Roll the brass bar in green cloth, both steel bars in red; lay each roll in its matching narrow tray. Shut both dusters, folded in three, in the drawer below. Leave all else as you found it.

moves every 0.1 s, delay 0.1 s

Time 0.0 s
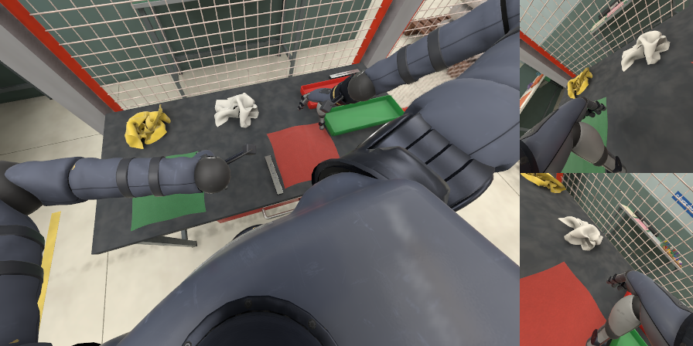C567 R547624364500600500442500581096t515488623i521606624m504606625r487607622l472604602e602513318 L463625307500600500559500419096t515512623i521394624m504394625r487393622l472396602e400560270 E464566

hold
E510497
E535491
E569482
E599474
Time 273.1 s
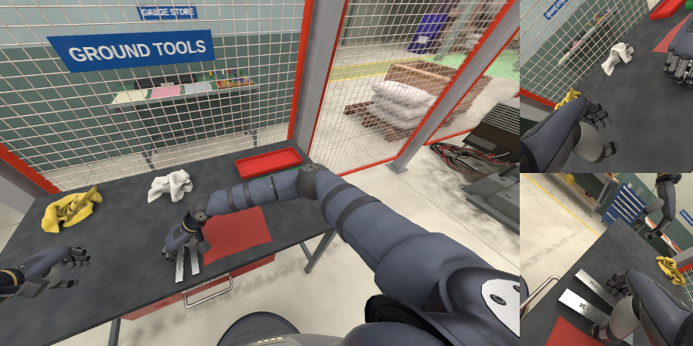C546 R436651305500600500407500464064t515506624i521585626m504584625r488580622l473580609e533580323 L376628284500600500517500402030t515476624i521431625m504430626r487430622l473428609e366537193 E485545

Rt500510500i500497500m500497500r500499500l500501500
Rt501523498i499491499m500493499r500497500
Rt502535494i499483498m501490498
R500500500t502532493i499482498m501491498r500495499
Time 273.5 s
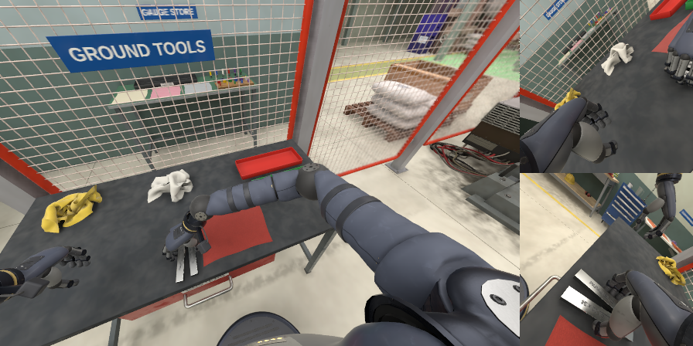C546 R436651305500600500407500464041t516523623i521578625m504579625r488578622l473581609e533580323 L376628284500600500517500402030t515476624i521431625m504430626r487430622l473428609e366537193 E485545

Rt502527492i500477495m500486498r500495499l500498500
Rt502526492i500476495m500486498r500495499l500491500
Rt501527491i500476494m500486497
Rt501529490m500487497r500497500l500493500
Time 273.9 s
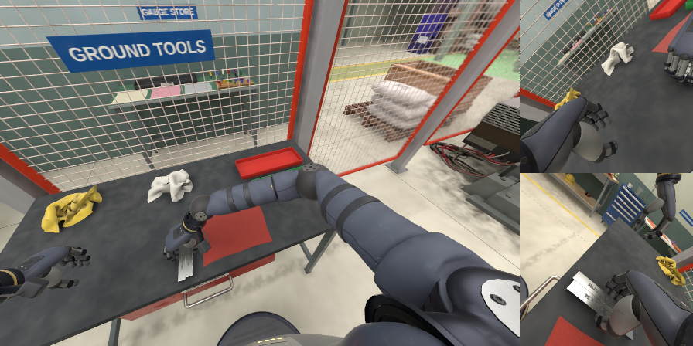C546 R436651305500600500407500464038t516523624i521576625m504576625r488575621l473576609e533580323 L376628284500600500517500402030t515476624i521431625m504430626r487430622l473428609e366537193 E485545

Ri499478495r500497500
Rt501530490
Rm501488497
Rr500497500
hold
Rr500496500
hold
Rm500488497
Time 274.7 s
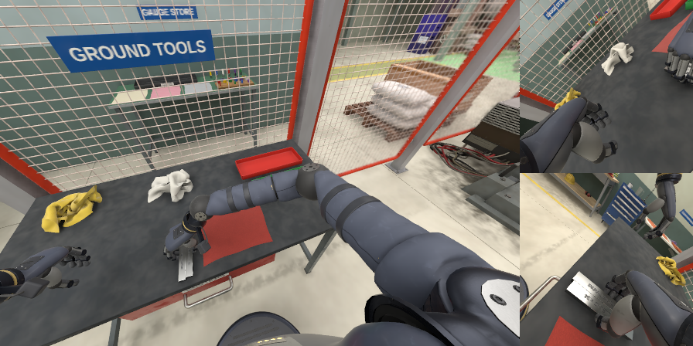C546 R436651305500600500407500464038t516523624i520576625m504575625r487574622l473571609e533580323 L376628284500600500517500402030t515476624i521431625m504430626r487430622l473428609e366537193 E485545

hold
Rr501496499
hold
Rt501530490
Rr500496499
hold
hold
Rt500530490
hold
Ri500478495
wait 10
Rt499530490
hold
hold
hold
hold
hold
hold
hold
Rm501488496
hold
hold
Ri500479495
hold
hold
hold
hold
hold
R501498500
R501496500
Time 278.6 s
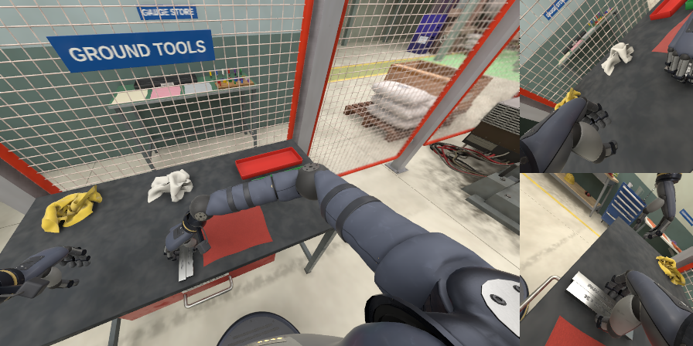C546 R436651305500600500407500464038t515522624i521575626m504575625r488574621l473571609e533580323 L376628284500600500517500402030t515476624i521431625m504430626r487430622l473428609e366537193 E485545

R500494500
R499491500
R499491499i499480495m500488496r500497499
R500494500t502531489i499481495
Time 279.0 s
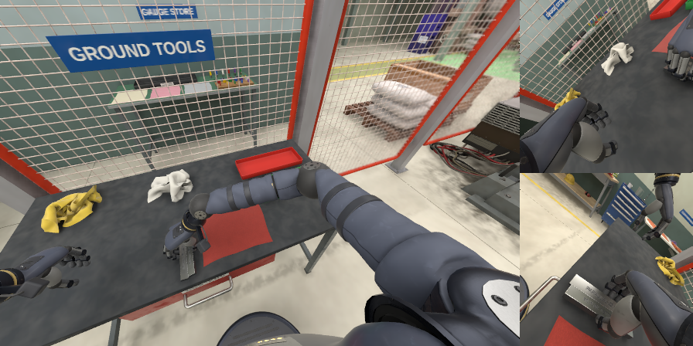C546 R435647305499600500407499464028t511526623i522568624m505571624r488572621l473571609e533578323 L376628284500600500517500402030t515476624i521431625m504430626r487430622l473428609e366537193 E485545

R501502500t505527492i499486497m500488498r500497500l500497500
Rt504509497i500495499m500493501r500498500l500492500
Rt503502501i500498501m500496502
R501502500t502497503i500501502l500493500
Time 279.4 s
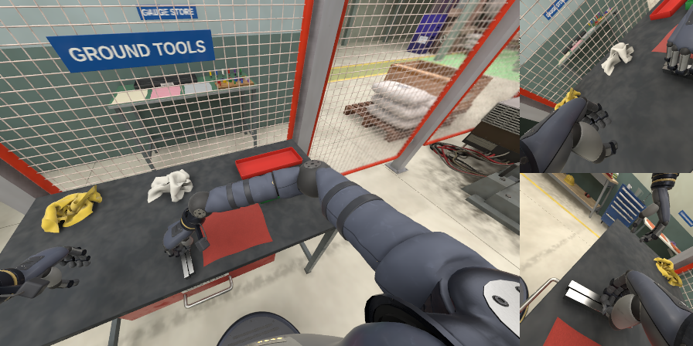C546 R436647305499600500407499464000t514548617i521556622m504558622r488569621l473565610e534578323 L376628284500600500517500402030t515476624i521431625m504430626r487430622l473428609e366537193 E485545

Rt501490505i500504502m500501502r500500501l500495500
Rt500486505i500506503m500502502r500501501l500495500
Rt501489504i500505502m500501502
Rt501504500i500499501m500498501r500499500
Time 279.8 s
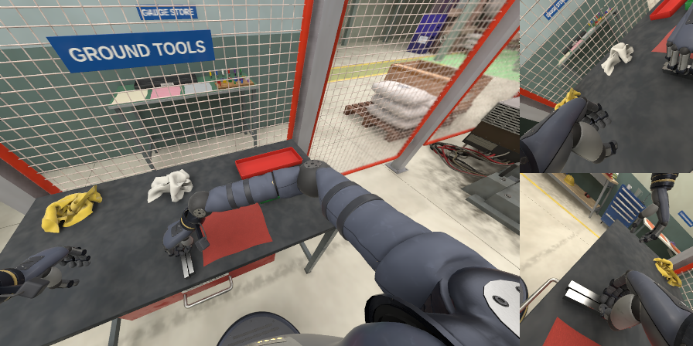C546 R435647305499600500407499464003t515539621i521557623m504558623r488570622l472560610e533578324 L376628284500600500517500402030t515476624i521431625m504430626r487430622l473428609e366537193 E485545

Rt503519493i499492498m500495499r500497499
Rt504527487i499487495m500492497r500496499l500499500
Rt503522488i499487495m500492497r500496499l500498500
Rt502514493i500490496m500496499l500497500
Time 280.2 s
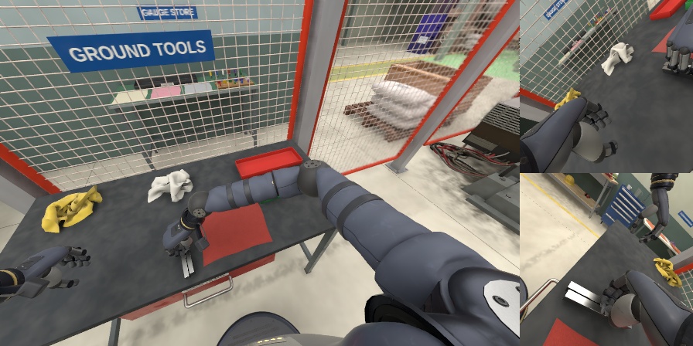C546 R435647305499600500407499464000t515548619i520555623m504553623r488567621l472558609e533578324 L376628284500600500517500402030t515476624i521431625m504430626r487430622l473428609e366537193 E485545

Rt501504498i500495498m500499500r500499500
Rt499489505i501502502m500500502r500498501l500496500
Rt499491505i501502503r500497501
Rm500499502
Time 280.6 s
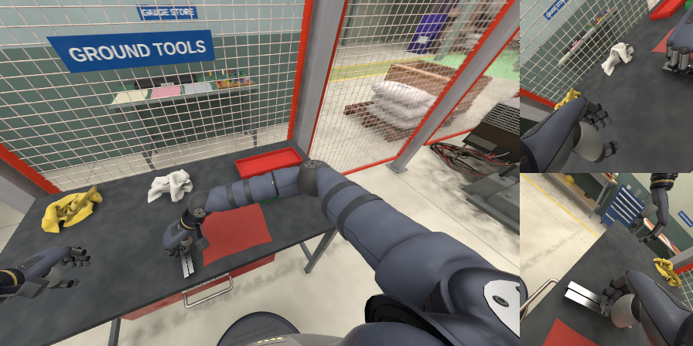C546 R435647305499600500407499464000t514541622i521555624m504553624r488564621l472554610e533578324 L376628284500600500517500402030t515476624i521431625m504430626r487430622l473428609e366537193 E485545

Rt500499502i500500502m500498501r500496500
R502504500t500501501i500497501r500495500
R502502500t500502500
R502500500t502512495i500493497m500496498r500491500
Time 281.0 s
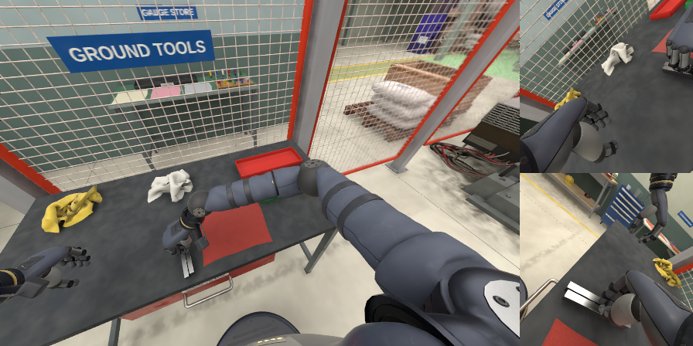C546 R435646305499600500407499464000t514541624i521553626m504551625r488559621l472553610e534578324 L376628284500600500517500402030t515476624i521431625m504430626r487430622l473428609e366537193 E485545

R502496500t504526488i498485493m500492496r500492500
R501493500t505533482i498481490m501490495
R500492499t504523489i499486494m501493497
R500493499t503513494i501490496m500496498
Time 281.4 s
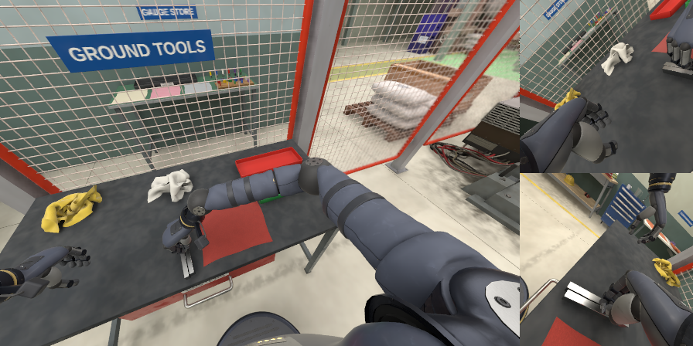C546 R436644305500600500407500464000t514547622i521552626m505550625r488551621l472553610e534576324 L376628284500600500517500402030t515476624i521431625m504430626r487430622l473428609e366537193 E485545

R500494500t501503498i500496498m499498499
R500496501t500497500i499499500m499500500
Rt500497500i500499500
hold
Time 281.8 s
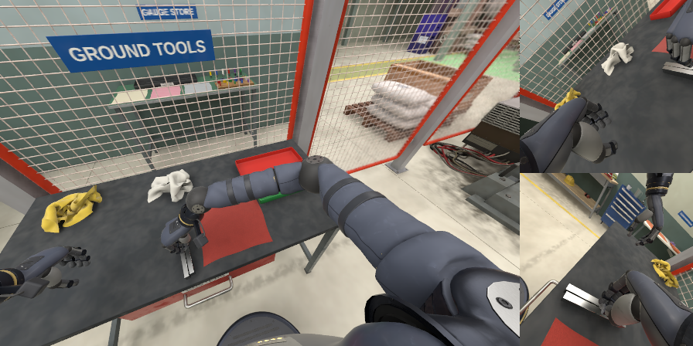C546 R436642305500600500407500464000t514544622i521553626m504550625r488551621l472553610e534575325 L376628284500600500517500402030t515476624i521431625m504430626r487430622l473428609e366537193 E485545

hold
Rr500501500
Rt500493501i501506501m500507501r499508501l499507501
Rt500481502i500517501m500519501r499518501l498515501
Rt500475501i500525501m500522500r500519500l500522500
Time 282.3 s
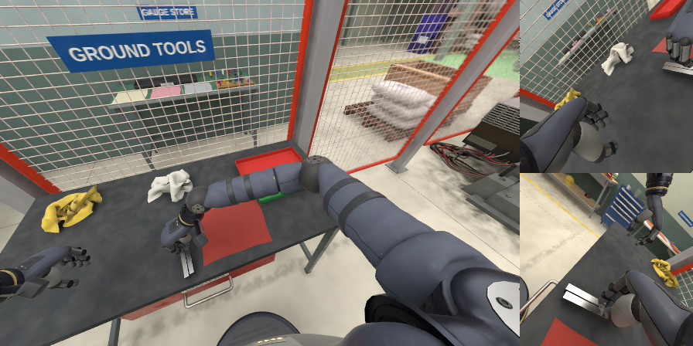C546 R436642305500600500407500464006t514536623i522558627m503557626r487558622l471559610e534576325 L376628284500600500517500402030t515476624i521431625m504430626r487430622l473428609e366537193 E485545

Ri499517500l501518499
Ri499510499m500511500r501510499
Rt501496500m500506500r500507500l501506499
Ri500502499
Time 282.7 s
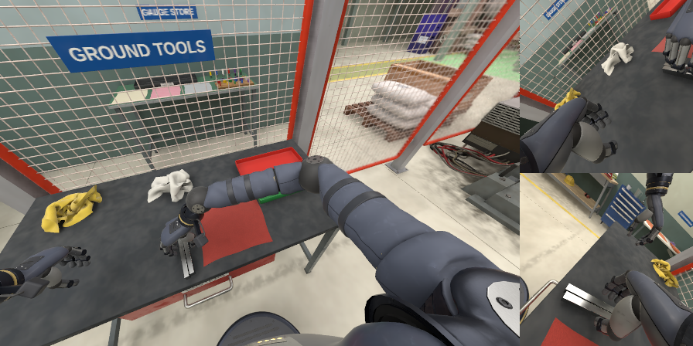C546 R436642305500600500407500464044t514517624i521576626m503575626r488574622l472577609e534576325 L376628284500600500517500402030t515476624i521431625m504430626r487430622l473428609e366537193 E485545

Rt501500501i500500499
hold
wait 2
R500503500500498500500
R499507500500495500500
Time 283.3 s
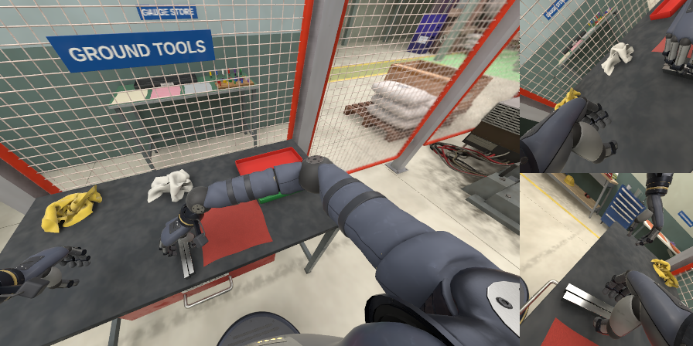C546 R436642305500600500407500464044t515517625i521576625m503577626r487576622l473579609e534576325 L376628284500600500517500402030t515476624i521431625m504430626r487430622l473428609e366537193 E485545

R498510500500494500500
R498511500500494500500
R500510500500496500500
R500509500
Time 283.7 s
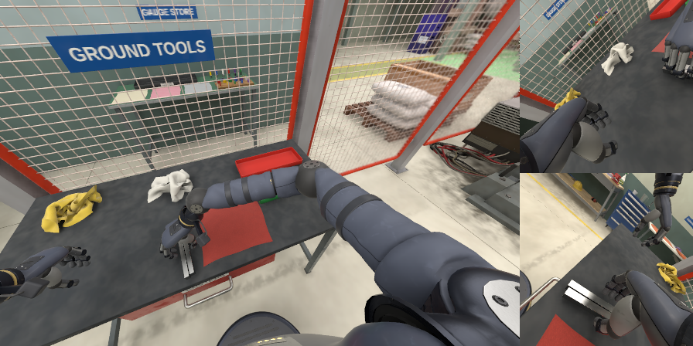C546 R435646305500600500410500456044t515517625i521576625m503577626r487577622l473579609e532579323 L376628284500600500517500402030t515476624i521431625m504430626r487430622l473428609e366537193 E485545

R500509500
R501508500
R500506500
R500504500
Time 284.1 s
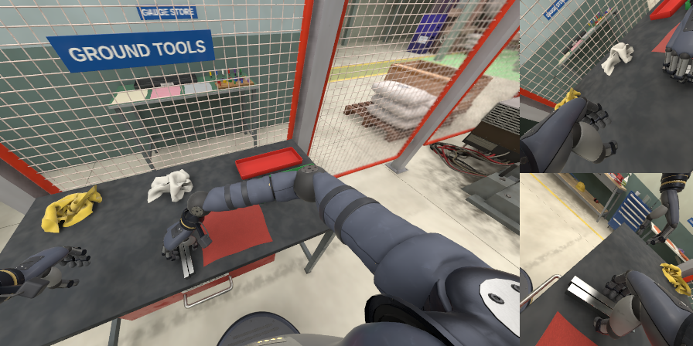C546 R435650305500600500411500455044t515517625i521576625m503577626r487577622l473579609e532581322 L376628284500600500517500402030t515476624i521431625m504430626r487430622l473428609e366537193 E485545

hold
hold
hold
Rt500506500i500495500m501494500r500495500l500495500
hold
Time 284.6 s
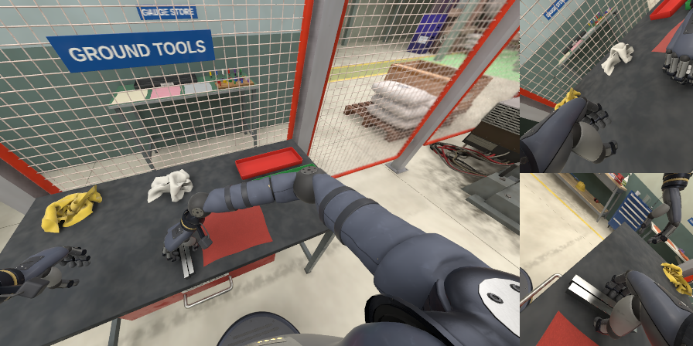C546 R435651305500600500411500455044t515517625i521576625m503577626r487576622l473579609e532582322 L376628284500600500517500402030t515476624i521431625m504430626r487430622l473428609e366537193 E485545

Ri500495500r500495500l500495500
Rt500505500i500495500m500494500r500495500l500495500
Rt500505500i500495500m500494500r500495500l500495500
Ri500495500m500494500r500495500l500495500
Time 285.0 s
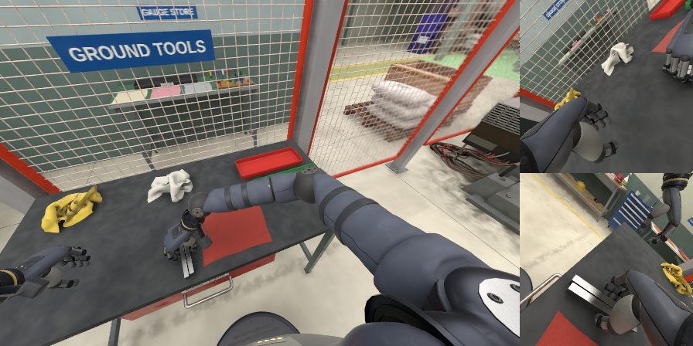C546 R435651305500600500411500455030t515524625i521569625m504569626r487570622l472572609e532582322 L376628284500600500517500402030t515476624i521431625m504430626r487430622l473428609e366537193 E485545

Rt500505500i500501500m500500499r500494500l500495500
Rt500503499i500499500m500498499r500494500l500493500
Rt501514496i499493498m500495498r500498499l500495500
Rt502526491i499486496m500492498r501495498
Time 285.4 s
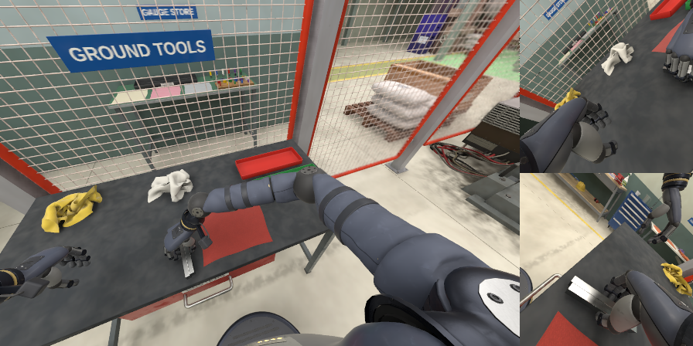C546 R435651305500600500411500455025t515527624i521567625m504567625r487566623l472564609e532582322 L376628284500600500517500402030t515476624i521431625m504430626r487430622l473428609e366537193 E485545

Rt504534486i499482494m500490496r501493498
Rm500490496r501494498
Rt504534486m500489496l500498500
Ri500483494r500494498
hold
hold
hold
hold
Rt503533486
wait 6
Rm501489496
hold
hold
hold
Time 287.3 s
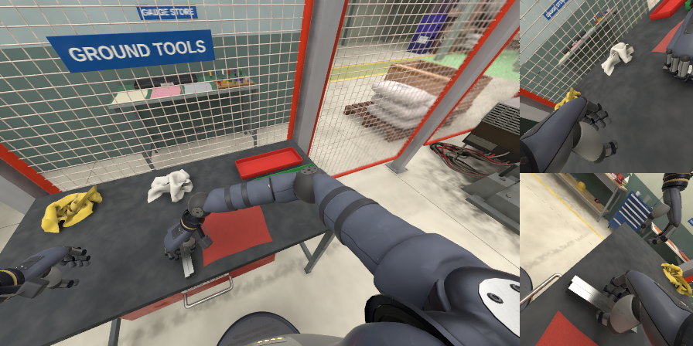C546 R435651305500600500411500455022t515529624i521565625m504566625r487566622l472562609e532582322 L376628284500600500517500402030t515476624i521431625m504430626r487430622l473428609e366537193 E485545

hold
hold
hold
hold
hold
hold
hold
Rl501499500
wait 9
Rl500499500
hold
hold
hold
hold
hold
hold
hold
hold
Rr501495499
hold
R500498500
R500495500r500494498e499495502
R500492500e500492503
R500490500
R500491500l500501500
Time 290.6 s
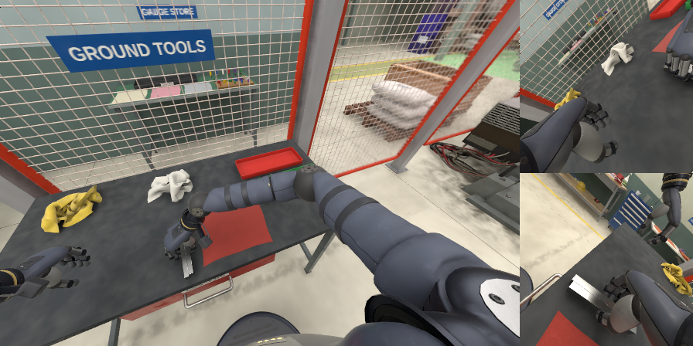C546 R435650305500600500411500455022t516529624i521566625m504566625r487565622l473562609e532581322 L376628284500600500517500402030t515476624i521431625m504430626r487430622l473428609e366537193 E485545

hold
hold
hold
Rr501496499
Rt501533486
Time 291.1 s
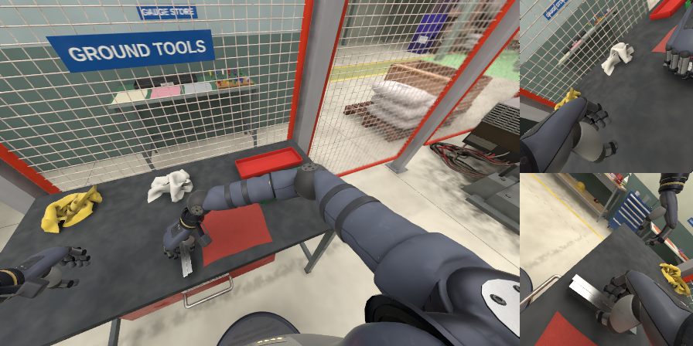C546 R435649305500600500411500455022t516529624i521566625m504565625r487565622l473562609e532580322 L376628284500600500517500402030t515476624i521431625m504430626r487430622l473428609e366537193 E485545

hold
hold
Rm500489495
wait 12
Rt500532486
hold
hold
Rm501488495
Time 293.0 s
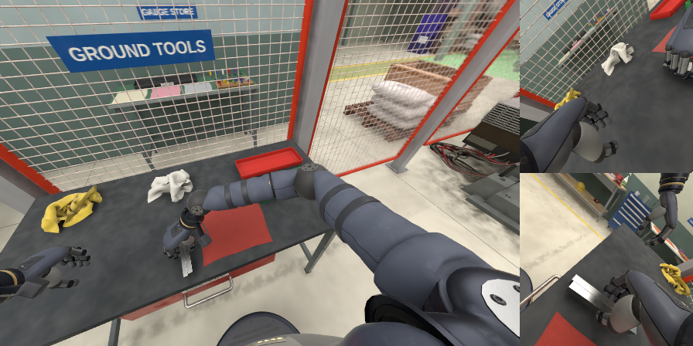C546 R435649305500600500411500455022t516529624i521565625m504565625r488565622l473563609e532580322 L376629284500600500517500402030t515476624i521431625m504430626r487430622l473428609e366537193 E485545

Rt501532487
hold
hold
Rm500489495
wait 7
Rt500532486m500488495
Rt500532487
hold
hold
hold
R504494502500504500500
R507491506500510500500
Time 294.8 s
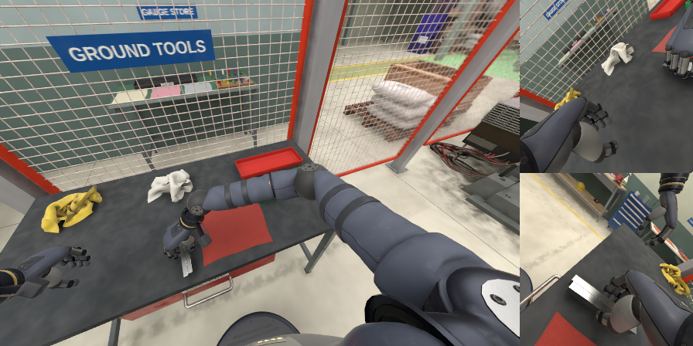C546 R436648305500600500410500457022t516528624i522565625m504565625r488565622l473563609e533579323 L376629284500600500517500402030t515476624i521431625m504430626r487430622l473428609e366537193 E485545

R510491510500514500500
R513491511500516500500
R514494510500517500500
R513496510500517500500
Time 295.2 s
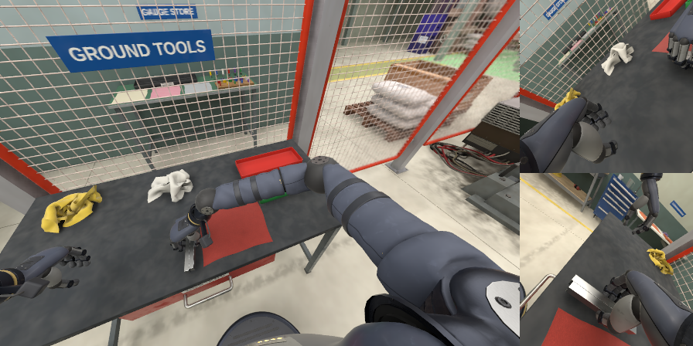C546 R441646310500600500402500480022t516528624i521565625m504565625r488565622l473563609e540576325 L376628284500600500517500402030t515476624i521431625m504430626r487430622l473428609e366537193 E485545

R513497510500517500500
R513497510500517500500e516499502
R514498510500517500500e516501501
R514498510500517500500
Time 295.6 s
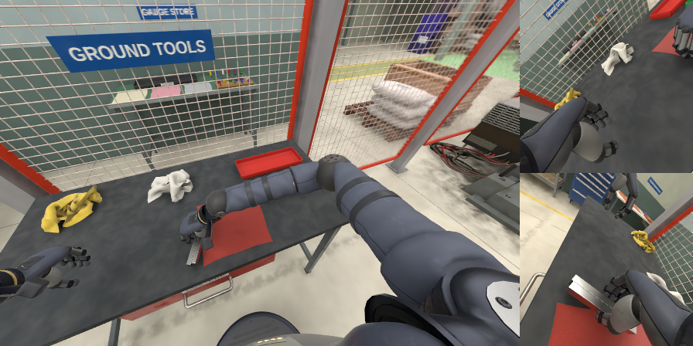C546 R447646315500600500400500506022t516528624i522565625m504565625r488565622l473563609e547576326 L376628284500600500517500402030t515476624i521431625m504430626r487430622l473428609e366537193 E485545

R514497510500517500500
R514497510500517500500
R514498509500517500500
R514498509501516500500
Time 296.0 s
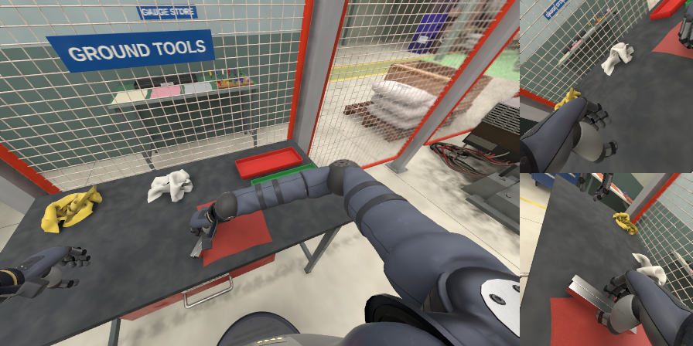C546 R453646319500600499405500532022t516528624i521565625m504565625r488565622l473563609e554581325 L376628284500600500517500402030t515476624i521431625m504430626r487430622l473428609e366537193 E485545

R513497509501516500500r500496499
R513497509500517500500
R513498509500517500500
R514498509500517500500e506503498
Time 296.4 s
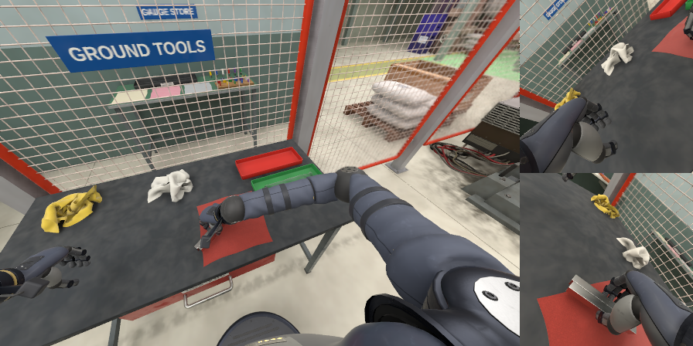C546 R459646324500600500417500555022t516528624i521565625m504565625r487565622l473563609e559585323 L376628284500600500517500402030t515476624i521431625m504430626r487430622l473428609e366537193 E485545

R513498508500517500500
R512498508500517499500r500495499
R512498508500516499500
R512497508500516500500
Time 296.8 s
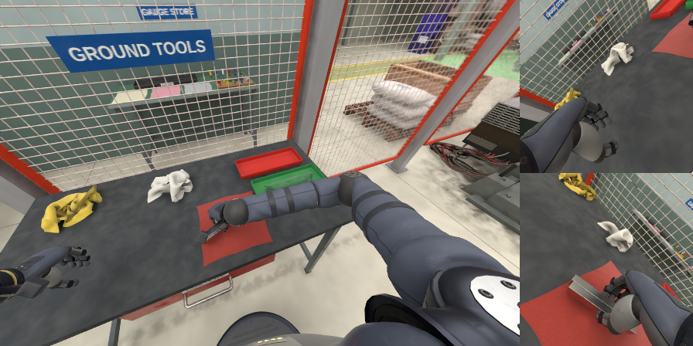C546 R464646328500600500434500575022t516528624i521565625m504565625r487565622l473563609e561587321 L376628283500600500517500402030t515476624i521431625m504430626r487430622l473428609e366537193 E485545

R512499507500515500500
R511500508501513500500t500532487
R511501508501511500500
R511502507500510499500r501495499
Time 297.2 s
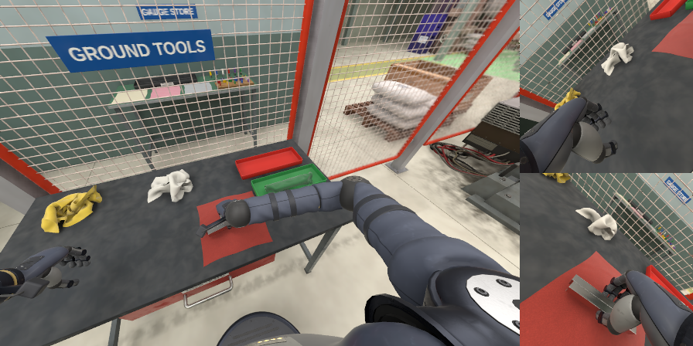C546 R469647332500600500451499587022t516528624i521565625m504565625r487565622l473563609e562590320 L376628284500600500517500402030t515476624i521431625m504430626r487430622l473428609e366537193 E485545

R509503505500510499500e500501500
R505504503500508500500
R502503501500504500500r500494498
R500503499
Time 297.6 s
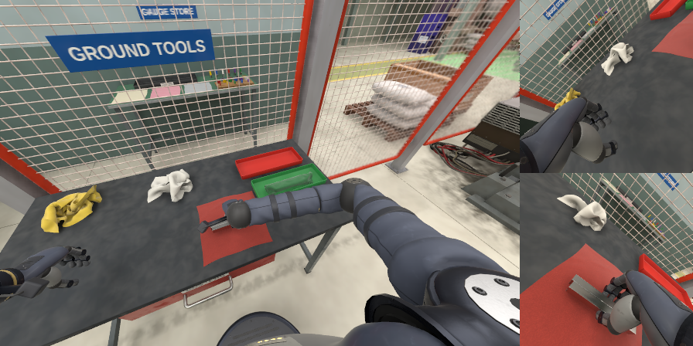C546 R472649333500600500461500592022t516528624i521565625m504565625r488565622l473563609e562591319 L376628283500600500517500402030t515476624i521431625m504430626r487430622l473428609e366537193 E485545

R500503499
R500501499
Rr501495499
hold
R501500500
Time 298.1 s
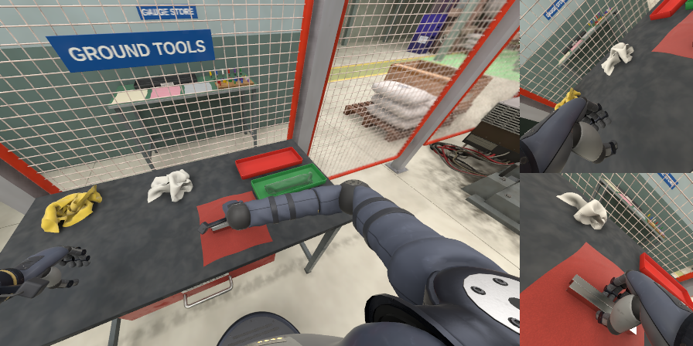C546 R472651333500600500461500592022t516528624i521565625m504565625r487565622l473563609e562592319 L376628284500600500517500402030t515476624i521431625m504430626r487430622l473428609e366537193 E485545

hold
Rr500494498
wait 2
Rt499522493i499489497m500492497r501496499
Rt500505499i500497499m500498499r500499500
Rt500499500i500501500m500501500r500501500l500501500
Rt500498500i500503500m500503500r500503500l500503500
Rt500497500i500504500m500504500r500504500l500504500
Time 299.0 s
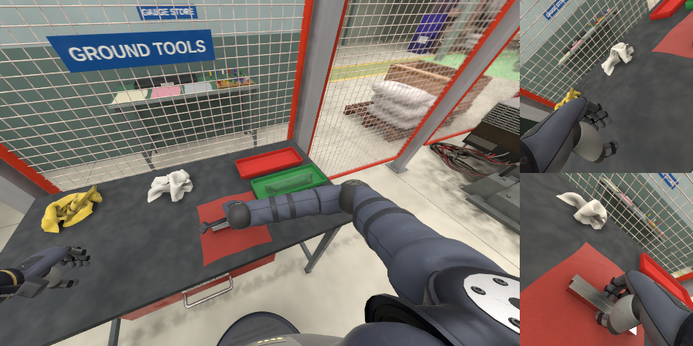C546 R472651334500600500461500592026t516526625i521567625m504567625r487566622l473564609e562592319 L376628284500600500517500402030t515476624i521431625m504430626r487430622l473428609e366537193 E485545

Rt500494500i500505500m500505500r500507500l500508500
Rt499494500i500505500m500504500r500506499l500510500
Rt499497500i500502500
hold
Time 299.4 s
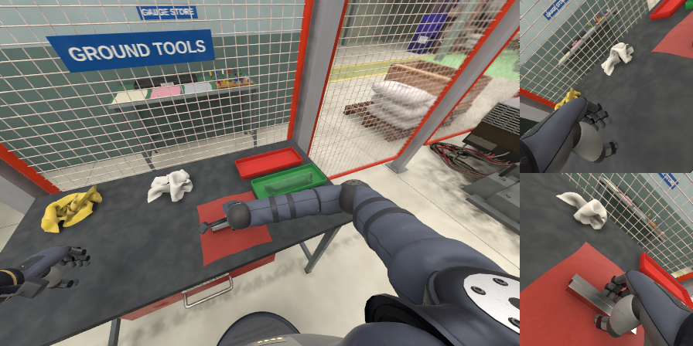C546 R472651334500600500461500592037t515520625i521573625m504572625r487573622l473574609e562592319 L376628284500600500517500402030t515476624i521431625m504430626r487430622l473428609e366537193 E485545

hold
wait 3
Le500506496
Le501512494
Le501512494
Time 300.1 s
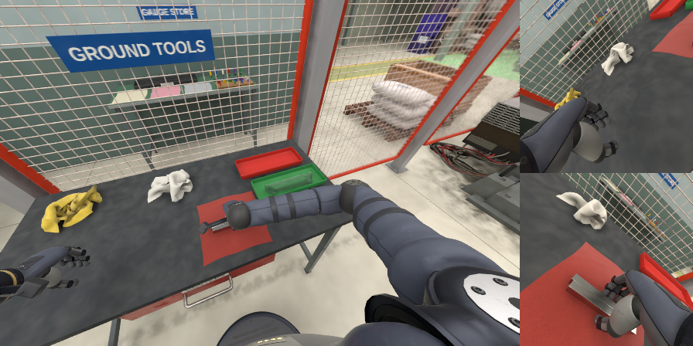C546 R472651334500600500461500592036t515521625i521572625m504572625r487573621l473575609e562592319 L376628283500600500518500402030t515476624i521431625m504430626r487430622l473428609e366538192 E485545

Le500508494
Le500507494
Le501510496
Le501510495
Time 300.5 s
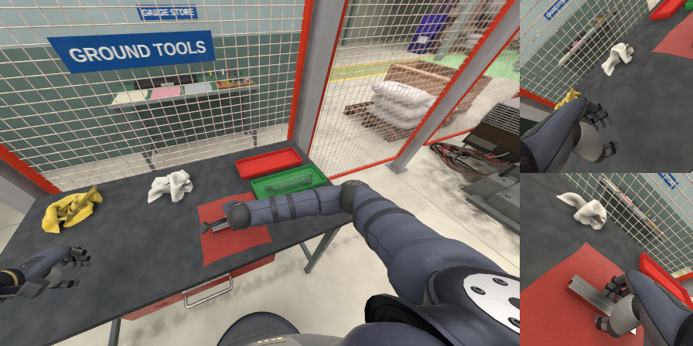C546 R472651334500600500461500592036t515521625i521572625m504572625r487573621l473575609e562592319 L376629284500600500517500402030t515476624i521431625m504430626r487430622l473428609e366544189 E485545

Le501509495
Le501509497
Le501510497
hold
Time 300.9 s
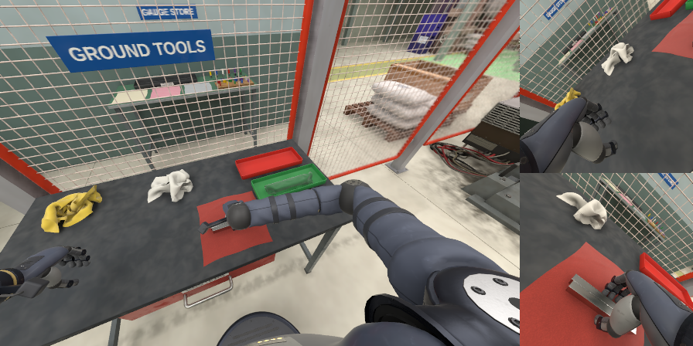C546 R472650333500600500461500592036t515521625i521572625m504572625r487573621l473575609e562592319 L376628284500600500517500402030t515476624i521431625m504430626r487430622l473428609e367547187 E485545

Re500500499 Le501508496
Le501510495
Re500501499 Le502510495
Le503510496
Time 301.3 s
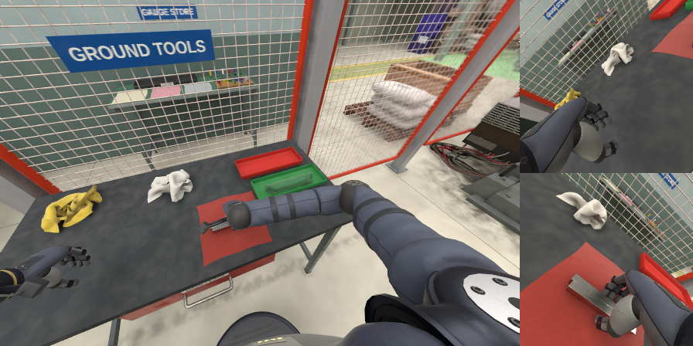C546 R472651334500600500461500592036t515521625i521572625m504572625r487573621l473575609e562592319 L376628284500600500517500402030t515476624i521431625m504430626r487430622l473428609e367551185 E485545

Re499498501 Le502511496
Le503512495
L500499500e503512496
Le503512496
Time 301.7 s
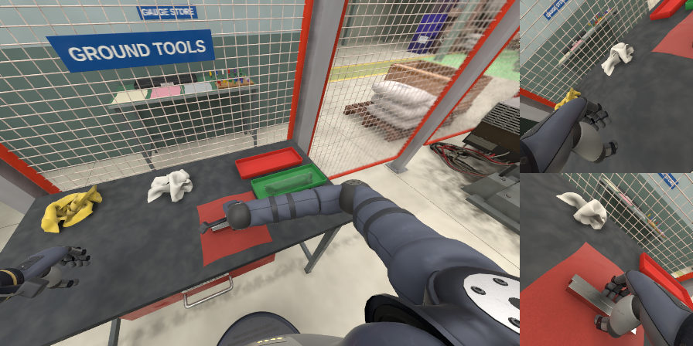C546 R472651334500600500461500592036t515521625i521572625m504572625r487573621l473575609e562592319 L376628284500600500517500402030t515476624i521431625m504430626r487430622l473428609e369557183 E485545

Le504515496
Le504515495
Le504516497
Le506520495
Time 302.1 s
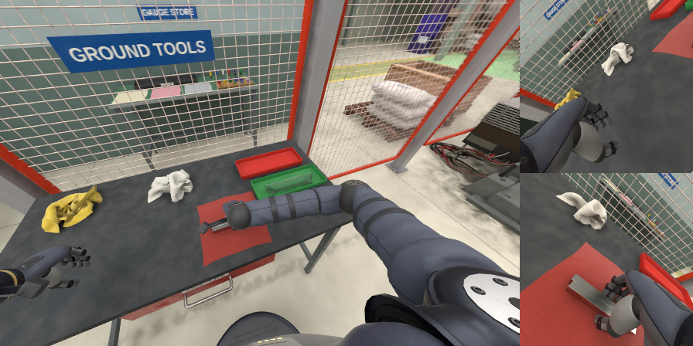C546 R472651334500600500461500592036t515521625i521572625m504572625r487573621l473575609e562592319 L376628284500600500517500402030t515476624i521431625m504430626r487430622l473428609e370563181 E485545

Le507522496
Le508524496
Le509526497
hold
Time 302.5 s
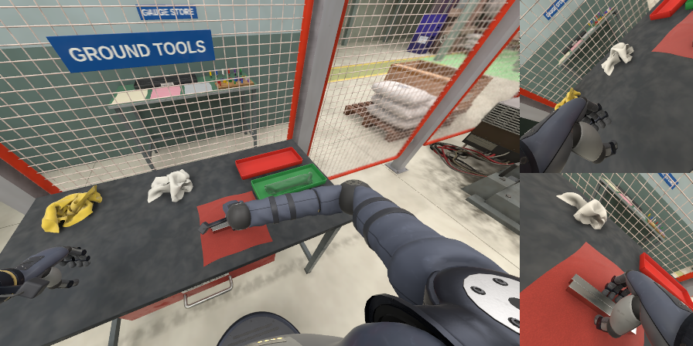C546 R472651334500600500461500592036t515521625i521572625m504572625r487573621l473575609e562592319 L376628284500600500517500402030t515476624i521431625m504430626r487430622l473428609e373571180 E485545

hold
hold
hold
hold
L499499499499500501500
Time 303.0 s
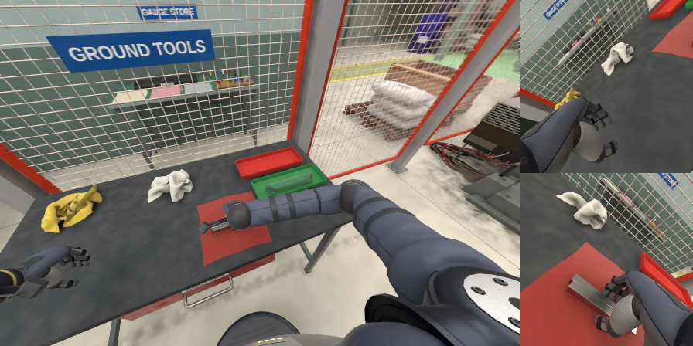C546 R472651334500600500461500592036t515521625i521572625m504572625r487573621l473575609e562592319 L376628284500600500517500402030t515476624i521431625m504430626r487430622l473428609e374575180 E485545

L497498498498499502500
L496497497497499503500e496491503
L496496497496499504500e492482505
L496495498495498506500e490479509
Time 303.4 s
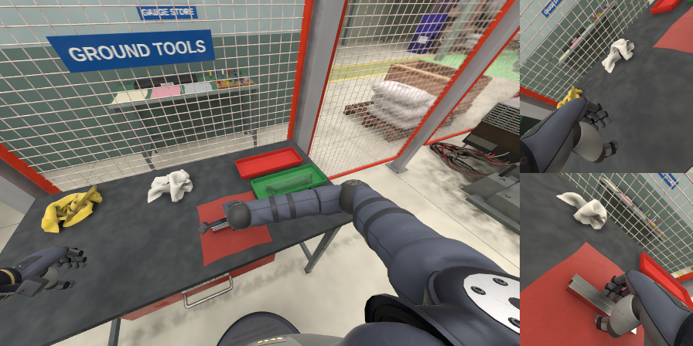C546 R472651334500600500461500592036t515521625i521572625m504572625r487573621l473575609e562592319 L374627282496600497519497402030t515476624i521431625m504430626r487430622l473428609e373573180 E485545

L497494499494498507500e489478512
L499493501494498507500e488476516
L503494505495499508500e487475521
L508495509496500508500e487477527
